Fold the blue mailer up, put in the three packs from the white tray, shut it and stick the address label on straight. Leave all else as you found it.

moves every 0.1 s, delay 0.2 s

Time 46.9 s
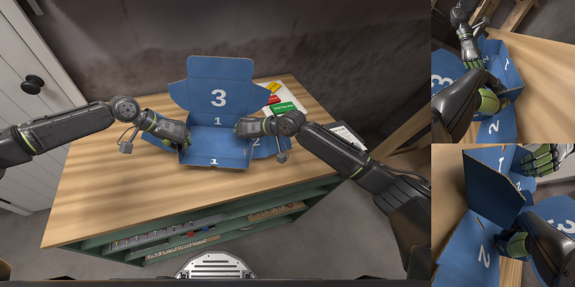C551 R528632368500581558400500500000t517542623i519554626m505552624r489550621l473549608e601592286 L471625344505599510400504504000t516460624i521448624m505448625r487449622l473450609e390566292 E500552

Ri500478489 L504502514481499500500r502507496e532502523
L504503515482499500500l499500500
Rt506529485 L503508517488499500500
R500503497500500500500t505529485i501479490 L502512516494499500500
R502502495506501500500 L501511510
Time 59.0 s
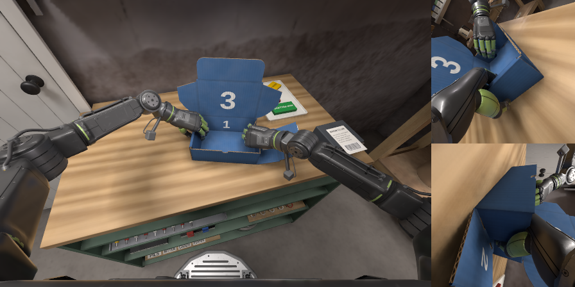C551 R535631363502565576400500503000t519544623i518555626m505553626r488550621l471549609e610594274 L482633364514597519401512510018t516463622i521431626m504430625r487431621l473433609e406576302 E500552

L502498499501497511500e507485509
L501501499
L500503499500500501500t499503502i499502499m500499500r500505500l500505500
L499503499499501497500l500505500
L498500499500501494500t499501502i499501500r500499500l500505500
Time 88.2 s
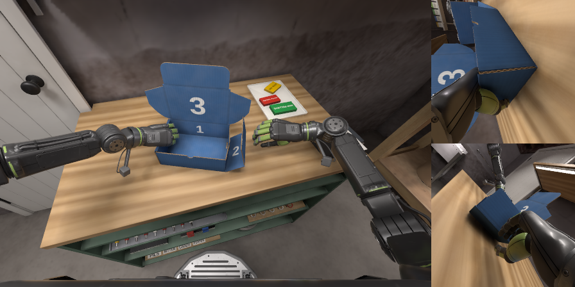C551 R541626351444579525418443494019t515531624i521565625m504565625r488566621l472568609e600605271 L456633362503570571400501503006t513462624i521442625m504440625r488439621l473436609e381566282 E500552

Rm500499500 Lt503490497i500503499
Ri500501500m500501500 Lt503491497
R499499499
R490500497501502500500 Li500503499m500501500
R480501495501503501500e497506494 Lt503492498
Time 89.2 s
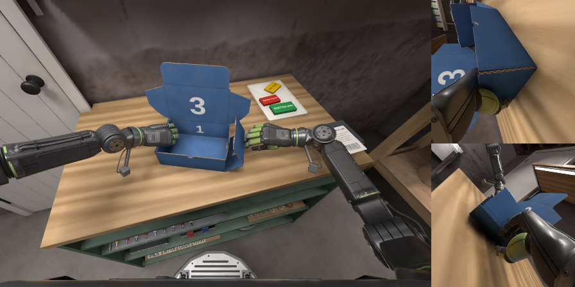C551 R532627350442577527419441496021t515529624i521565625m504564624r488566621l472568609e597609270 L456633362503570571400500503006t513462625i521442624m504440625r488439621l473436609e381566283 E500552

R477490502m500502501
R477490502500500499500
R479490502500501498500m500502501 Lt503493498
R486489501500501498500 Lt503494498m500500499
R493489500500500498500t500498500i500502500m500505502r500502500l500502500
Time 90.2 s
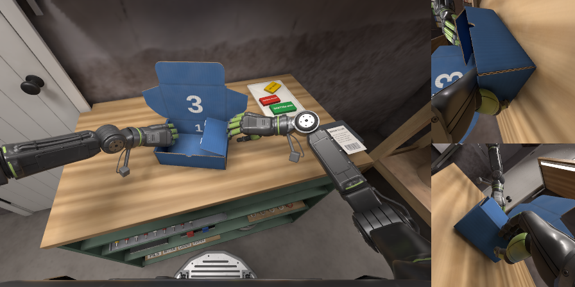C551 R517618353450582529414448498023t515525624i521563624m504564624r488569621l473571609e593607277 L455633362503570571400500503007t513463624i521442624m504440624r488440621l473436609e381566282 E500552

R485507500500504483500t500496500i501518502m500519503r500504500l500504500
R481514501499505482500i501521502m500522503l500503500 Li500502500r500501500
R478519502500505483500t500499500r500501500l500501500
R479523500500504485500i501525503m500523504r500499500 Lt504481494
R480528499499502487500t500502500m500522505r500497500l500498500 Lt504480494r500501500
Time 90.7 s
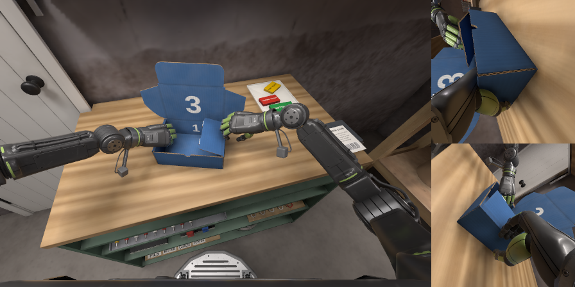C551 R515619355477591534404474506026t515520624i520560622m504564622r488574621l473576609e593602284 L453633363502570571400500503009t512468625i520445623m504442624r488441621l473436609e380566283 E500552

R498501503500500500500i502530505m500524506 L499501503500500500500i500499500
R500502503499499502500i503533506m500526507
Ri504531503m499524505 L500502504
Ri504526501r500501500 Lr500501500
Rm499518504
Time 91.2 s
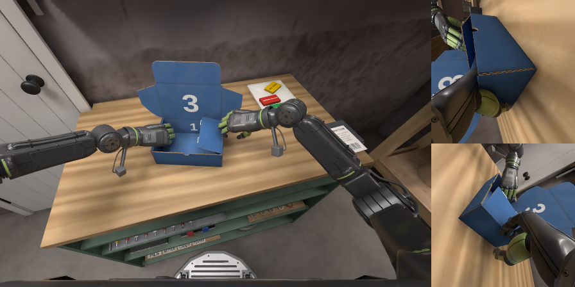C551 R516619356485592537402480509034t515522624i520570625m505573624r488571621l473574609e593600285 L452633362502570571400500503012t512470626i520445623m504442624r488442621l473436609e380565281 E500552

R492502496499499500500m498516503 Lt505477494i500501500
R494504498498496505500m498515503 L504502499500501500500t505470490i500505498m500502499r500502499
R497506499496492510500m498513503 L503502499500502500500t506465487i500507497m500503498r500502499
R500508500495489513500i503520499m498512503 L502502499501502500500t506466487i500505498m500502499e502499503
R502508502495489514500t500502500i501509500m499504501r500498500l500498500 L502502500501502499500t506469489i500502500e502499503
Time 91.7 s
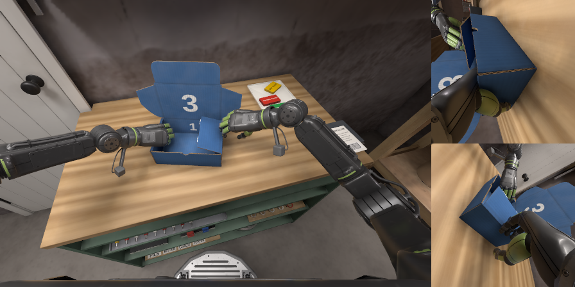C551 R516619357480591535403476506038t515522624i521575627m504577627r488572621l473574609e594600285 L452633363502570571400500503009t512470626i520448622m504443623r488444621l473436609e380564281 E500552

R505509503496491514500t500504499i499493499m501497498 L502505499t505471490e502503502
R509509503497492515500t501511498i498484498m501492497 L503509498501502500500t505473490i500503499e502509500
R517510502499493515500t502520495i498479496m501490497 L503510497t504477491e502509500
R523509501500495516500t502521493i499484496m500492498 Lt504478492i500502499m500499501r500501500
R522503501500496516500t499490502i500504501m500498501 L503510497t504479493
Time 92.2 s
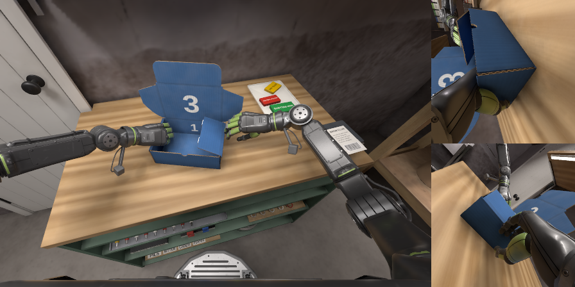C551 R519623358450584523413450492025t516530623i521569625m504573625r488570621l473572609e591604284 L451633364503570572400500504005t512464625i521446624m504444623r488443621l473436609e380564282 E500552

R519493501500496516500t498485504i501507502m500499501r500498500l500498500 Lr500501500
R511487501501497513500 Lt505480493
R501487501501498508500 Lt505481493i499503499
R497491500500499503500 Li499502499
R498496500
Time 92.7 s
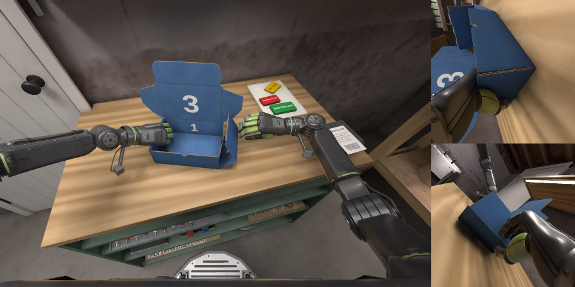C551 R527621358428566520431429486024t515527624i521567625m504568625r488568621l473571609e588606283 L451633364503570571400500504005t512464625i521445624m504442624r487443621l473436609e380564282 E500552

hold
Lt505480493i500504499
Lt505479492m500501499
hold
R501499501
R502499501 Lt505480493
hold
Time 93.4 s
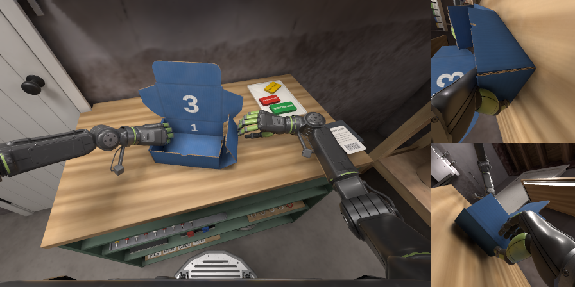C551 R527619358427565519432428485025t515527624i521567625m504567625r488568621l473570609e588606283 L451633364503570571400500504005t512463625i520444624m504442624r487443621l473436609e380564282 E500552

hold
R500500500
hold
R497500496500501501500
R488501486500505500500
R482500482500507500500
R481496489
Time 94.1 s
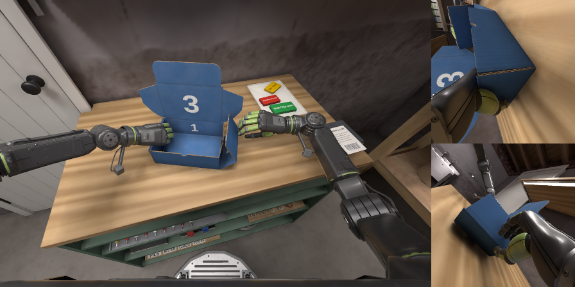C551 R526619357427565520432428486025t515527624i521567625m504567625r488568621l473570609e588607282 L451633364503570571400500504005t512464625i520444624m504442624r487442621l473436609e380564282 E500552

R480494498
R478495503
R479496503500501500500t500499501i499501501e493500506
R481498502e494500505
R482500502
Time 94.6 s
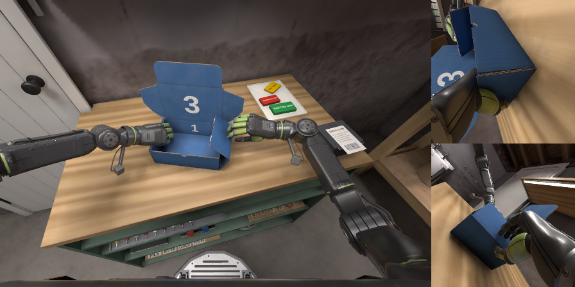C551 R516618353428565524432428490025t515527624i521566625m504567625r488568621l473570609e586611277 L451633364503570571400500504005t512463625i520444624m504442624r487442621l473436609e380564283 E500552

R483499502499500499500i500501500
R486499502499500498500
Ri500500499
R498500500t501501499
hold
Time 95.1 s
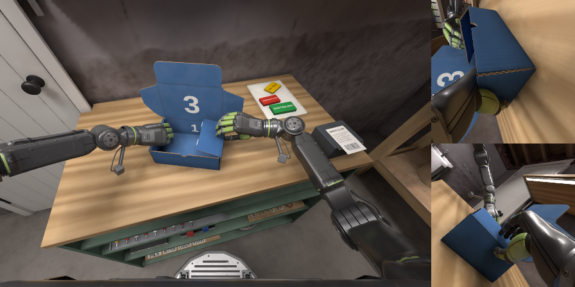C551 R506617354429566524430429491027t515525625i521568626m504567625r488568621l473570609e583611280 L451633364503570571400500504005t512463625i520444624m504442624r487442621l473436609e381564283 E500552

Rt500502499
R500500500500501498500
R501502500500503492500t500502500
R501504500500505488500t501502500
R500505501500504488500r500495500l500495500
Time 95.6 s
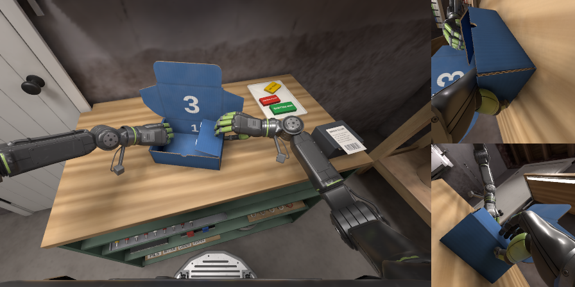C551 R507617354432569525428431492026t515526624i521568625m504567625r488568621l473570609e585610280 L451633364503570571400500504005t512463625i520444624m504442624r487442621l473436609e381564282 E500552

R499504501501503489500t500502500m500499500
R498504501501503489500t500501500m499500500r500498500l500498500
R498505501501503489500t500499500m500501500r500503500l500503500
R497505502500503490500t500497500r500505500l500505500
R497505502500503490500t500495500i501502500m500503500r500506500l500506500
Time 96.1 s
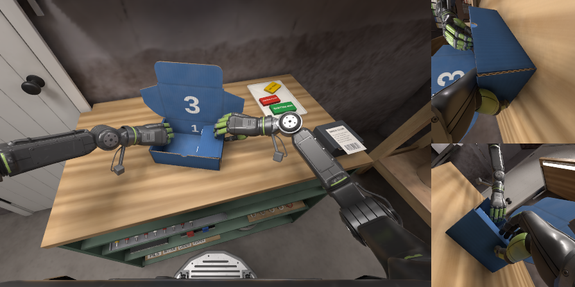C551 R507620355448580530415447497024t515528624i521568625m504567625r488564621l473566609e588607281 L451633364503570571400500504005t512463625i520444624m504442624r487442621l473436609e381564283 E500552

R497506502500503490500
R497506501500503490500
R497506501499503490500
R497506501499503489500t500498500i500501500m500502500r500502500l500502500
R497506501500503489500
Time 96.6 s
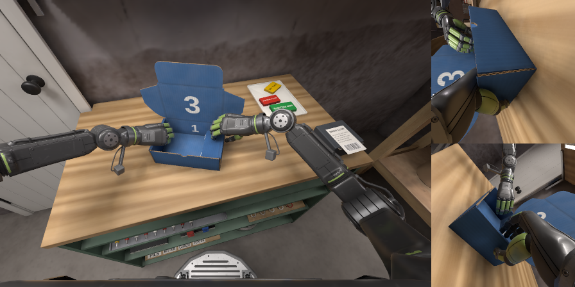C551 R506622356466588533407463502032t515523624i521572625m504570625r488571621l473573609e589604285 L451633364503570571400500504005t512463625i520444624m504442624r487442622l473436609e381564283 E500552

R497507502500503490500
R496509502500503490500i500498501
R496511501501503490500t500502500i500499500r500495500l500495500
R496512501501503489500t500507499i500496499m500498499
R497511501499503490500
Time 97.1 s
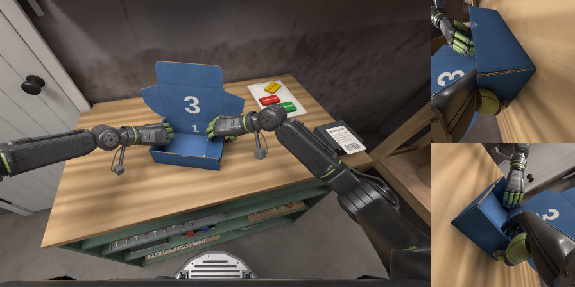C551 R505626357485593534402481507037t515522624i521575625m504572625r488573621l473575609e586601290 L451633364503570571400500504005t512463625i520444624m504442624r487442622l473436609e381564283 E500552

R500510500495502492500t501507499m500498500
R503509499491502493500t501508499
R504509498490502493500t501507499i500496500m500498500
R504507499492501496500t501507499i500495500m500496499r500499500l499499500
R503504499495500501500t501506499i500494500m500495499r500498500l499498500
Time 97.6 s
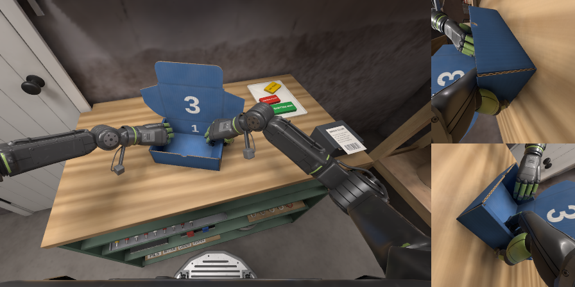C551 R505631356503596528401499513030t515527623i521573625m504571625r488568621l473570609e582599294 L451633364503570571400500504005t512463625i520444624m504442624r487442622l473436609e381564283 E500552

R504502499499499505500t501507499i500493499m501494499l500498500
R504502499501499506500t501508498i500492499m501493499l500498500
R504502499500499505500t501510497i500491498r500498499l500498500
R504501499500499505500m500492498r500497499
R505501499501499506500t501511497
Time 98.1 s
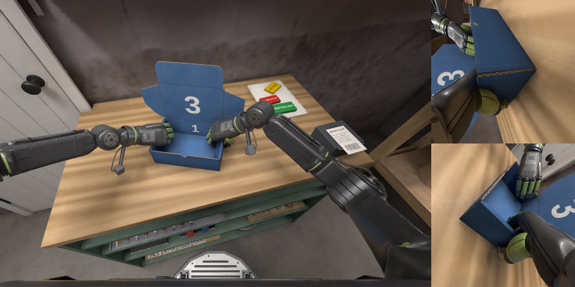C551 R506633356500598522401497513024t515531623i521571625m504569625r488567622l472568609e582599294 L452633364503570571400500504005t512463624i520444624m504442624r487441622l473436609e381564283 E500552

R505501500501499506500t501512497i499490497
R504501500501499504500i499489497m500491497
R504500500500500502500t501513496i499488497
Rm501490496
Rt501514496i500487497m501489496r501496499
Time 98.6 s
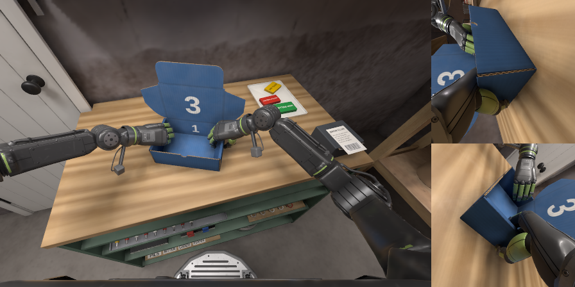C551 R506633356491597523401488510023t516532623i521571625m504569626r487567621l472567609e584601291 L452633364503570571400500505005t512463624i520444624m504442624r487441622l473436609e381564283 E500552

Rt501515495
hold
Rt501517494i499485496m501488495
R503501500500501499500
R501502500499502493500t501519494i500484496
R500503500499503488500t501520493m500487495r500495499
R500504500499503486500t502521492i500484495
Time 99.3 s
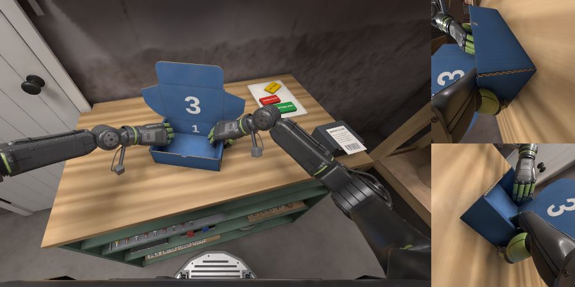C551 R506633356492597522401490511022t516533623i521570625m504569625r488567621l472567609e584601291 L452633364503570571400500505005t512463624i520444624m504442624r487441622l473436609e381564283 E500552

R502504500499502490500t502524491
R505504500499500501500t502526490i499485496
R507503500500498509500
R508502500501497513500
R507501500502498512500
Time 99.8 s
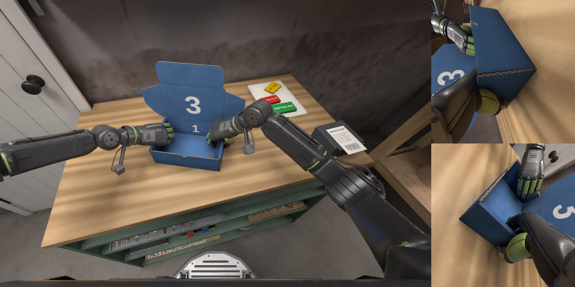C551 R506633356502598521401499513022t516531623i521569625m504568624r488565621l472567609e581599295 L452633364503570571400500505005t512463624i520444624m504442624r487441622l473436609e381564283 E500552

hold
Rt502523491i499482495m501485495r500494498l500497500
R501499500500500501500
hold
Rt502523491i500486496m500489496l500498500
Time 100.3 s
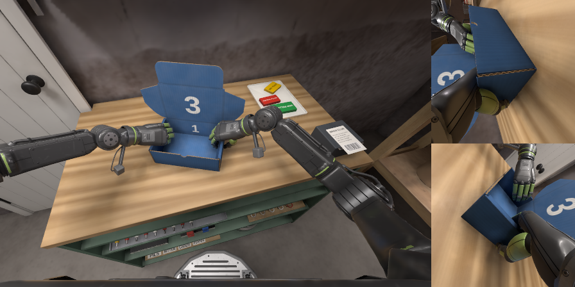C551 R507633356489597522401487510013t515536622i521565624m504564624r488564621l472565609e584601290 L451633364503570571400500505005t512463624i520444624m504442624r487441622l473436609e381564282 E500552

hold
R498499500500500498500t502522491m500490496r500500501l500497500
R496500500499502492500t502522490i499489496m500490496r500500501l500497500
R495501501499503487500l500497500
R495502501499503486500m501490496r500498500
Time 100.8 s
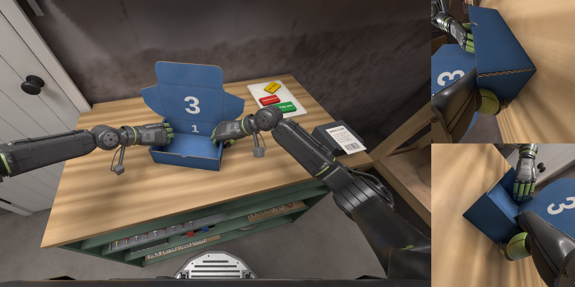C551 R507633356495598521401492512003t515540622i521559624m504558623r488561620l472561609e583600292 L451633364503570571400500505005t512463624i520444624m504442624r487441622l473436609e380564282 E500552

R496502500499502491500t503523490
R499501500500500502500
R501500499501497511500t503524489r500498500
R502499499502497514500
R502499499502497513500
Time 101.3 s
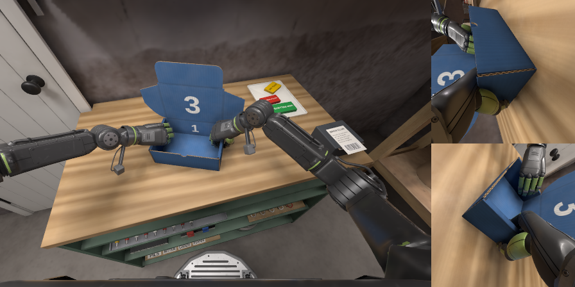C551 R507633356501598521401498513003t515539622i520558624m504558624r488559621l472559609e583599293 L451633364503570571400500504005t512463625i520444624m504442624r487441622l473436609e381564282 E500552

Rm500490495r500497499l500499499
hold
Lm500501500
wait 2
R499498500506502499500t503520492i500491497m501491495r501497499
R499498501513503496500t502516494i501493498m501492496
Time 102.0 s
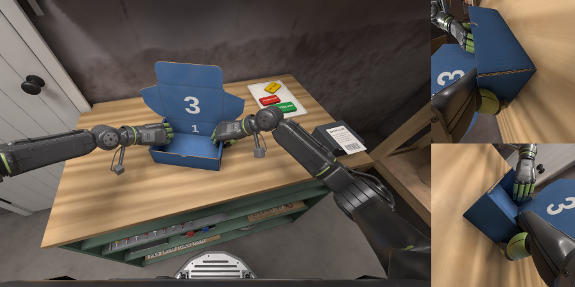C551 R508633355489597522401487510003t515540622i520559624m504558624r487559621l472560609e585601290 L451633364503570571400500505005t512463625i520444624m504442624r487441622l473436609e381564282 E500552

R499497501516503495500t501512495i501495498 Lt505481493
R499498501516502495500t500510496i500497499m500493496r500498499
R500498502516502495500t500508498i500499500m500494497l501499500
R500497503516503495500t500509497
R500498502516503495500t500510497i500498500
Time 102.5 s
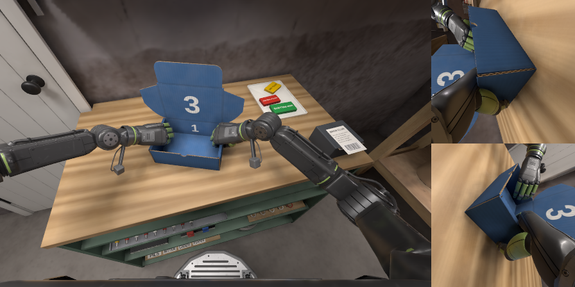C551 R507633356497591541401492511004t516539622i521559624m504558624r488559621l472560609e587603287 L451633364503570571400500504005t512463625i520444624m504442624r487442622l473436609e381564282 E500552

R501498502516503495500t499511497i500497499m500492497
R501498503517503495500t498510497m500493497
R500500503516502496500t497510497
R500505502510501497500t497508497i499499500
R500513501t497507497r500499500
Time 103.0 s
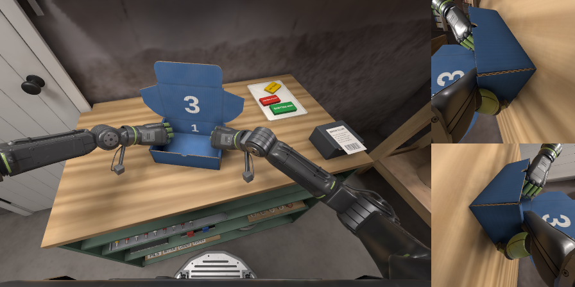C551 R508632358508576565401499514005t517538624i522559624m504558624r488559621l473559609e587607282 L451633364503571571400500504005t512463625i520444624m504442624r487442622l473436609e381564283 E500552

R500517501t497506498i500500501m500495498
R501519501t500508497i500498499m500499500r500501501
R502519501t501509498r500501500
R502519501503500498500t501508498i500499500
hold
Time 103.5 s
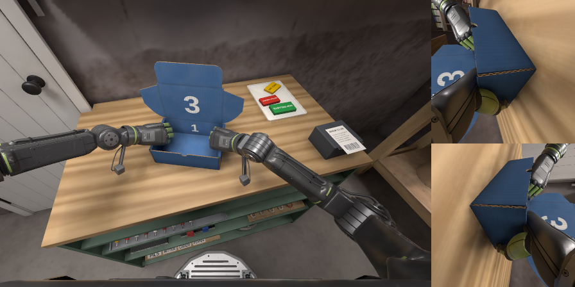C551 R507632359510571569401499515006t515535624i521558625m504556624r488558621l473559609e585609282 L451633365503570571400500504005t512463625i520444624m504442624r487442622l473436609e381564284 E500552

Li500503499
R503518501t501507498i500501500m500500501r500501501
Rt501506499i500502500
R503516501t502508498i500501500 Lt506478491i500505498m500502499
R502509500t503518494i499495498m501497499r500498499 L503505497501506500500t507468485i500511495m500505498r501504499l500501500
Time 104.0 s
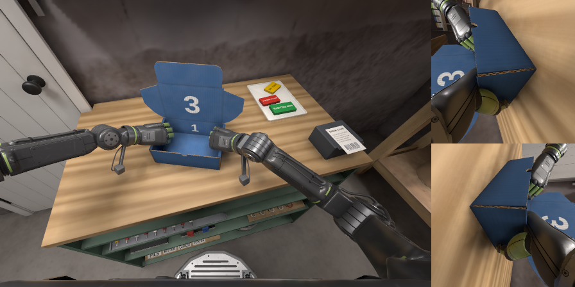C551 R507632359510572569401499516007t514535624i521557624m504557625r488560621l473559609e585609282 L451633365503570571400500504005t512463625i520444624m504442624r487442622l473436609e381564284 E500552

R502501500504498499500t504529487i499489495m501494497r500496499 L506500498501511500500t507466484i500512495
R507495502504497499500t505532485i499488495m501493496r500496499l500499500 L511494498502509499500t507465483
R514491503t504532485i500488495m500492496 L519490499r500503499
R525492505504497501500t504531485r501497499 L530491500502502498500
R532495506l500499500 L538495501501500499500i498512494
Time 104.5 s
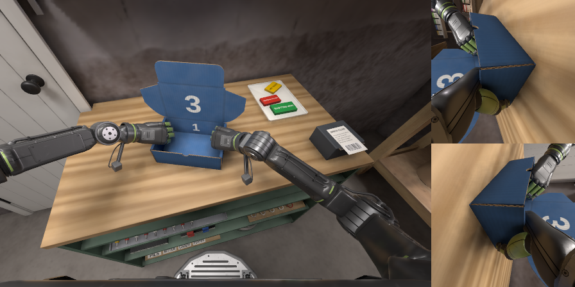C551 R511630359511571570401502514004t515538624i520556624m505557624r487557621l473558609e589607281 L454631364507570571401499512004t513463625i522444624m504443624r488443621l473437609e382566282 E500552

R534497507501497502500 L541497501500499499500
R533497508501497501500 L539498501500499499500e518508518
R532497508501497501500 L538498502500499499500e518523512
R532498507 L538498502500499499500
R527498506500498501500 L534498502500499499500
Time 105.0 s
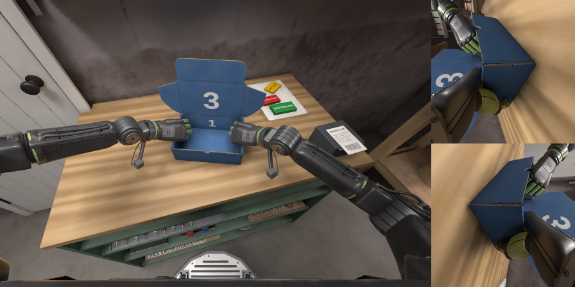C551 R526629363508569572401501510004t515537624i521556624m504556624r488557621l473558609e600600278 L470630366506570571400499510004t513462624i520444624m504443624r488443621l473437609e388565291 E500552

R520498505500498501500 L527498501
R510498502 L516498499500500500500
R501498499
Lt505466483
L503499498
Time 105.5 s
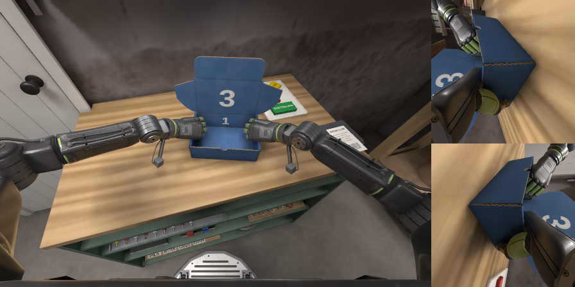C551 R539629366506569572400501508003t515537624i521556624m504556624r488557621l473558609e609593275 L482630368504570572400499507004t513462624i520444624m504443624r487443621l473437609e396574295 E500552

hold
B500496504
B499487515
B499477529
B499468541
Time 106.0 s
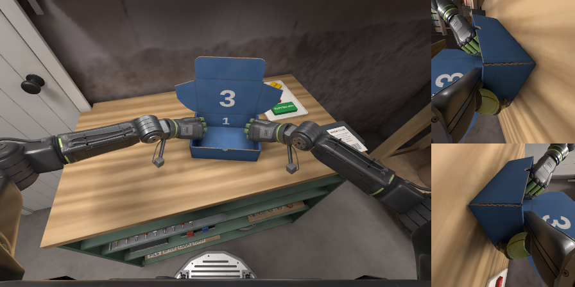C551 R539629366506569572400501508003t515537624i521556624m504556624r488557621l473558609e610593275 L483630368505570572400500507004t513462624i520444624m504443624r487443621l473437609e397574296 E500552

B499459551
B499451560
Lt504467483 B499446567
B500443572
B500442575
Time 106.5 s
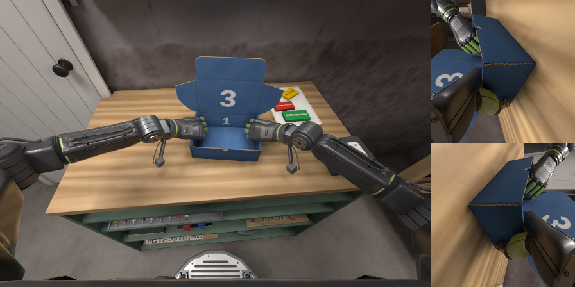C551 R539629366506569572400501508003t515537624i521556624m504556624r488557621l473558609e608592273 L483630368505569572400499507004t513462624i520444624m504443624r487443621l473437609e396574299 E500552

B500442574
B500443571
B500447567
B500453560
B499460551
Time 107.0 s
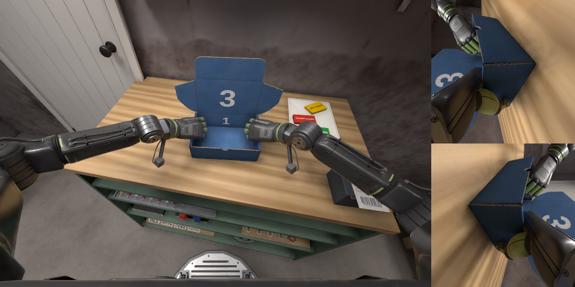C551 R539629366506569572400501508003t515537624i521556624m504556624r488557621l473558609e607593273 L482630368505569572400499507004t512462624i520444624m504443624r487443621l473437609e395574299 E500552

L500499498 B499468540
B499478529
Rt503531485r500497499l500499500 B500488516
hold
hold
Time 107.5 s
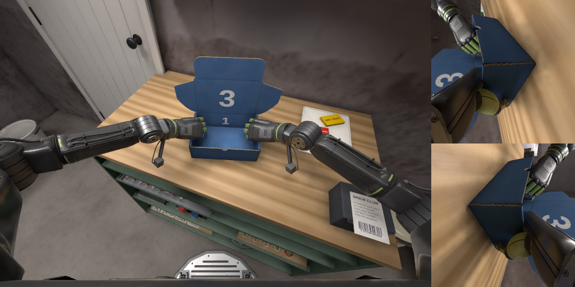C551 R538629366506569572400500508003t515537624i521556624m504556624r488557621l473557609e607593275 L482630368504570572400499507004t512462624i520444624m504443624r487443621l473437609e394574296 E500552

hold
hold
Lt503467483
hold
hold
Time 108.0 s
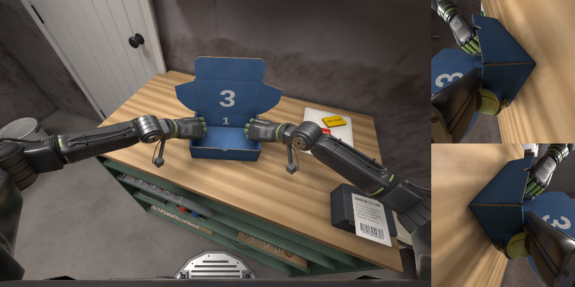C551 R539629366506569572400501508003t515537624i521556624m504556624r488557621l473557609e610593275 L482630368505570572400499507004t512462624i520444624m504443624r487443621l473437609e396574295 E500552

hold
hold
R496502498 L502503498500501499500
R496506498499499502500t501524490i499491497m500494498r500498499l500499500 L502506498500501498500t502475489i500510496m501503499
Rt500508497i500497499m500498499r500499500 L503504499t500491498i500503499m500501500r500501500
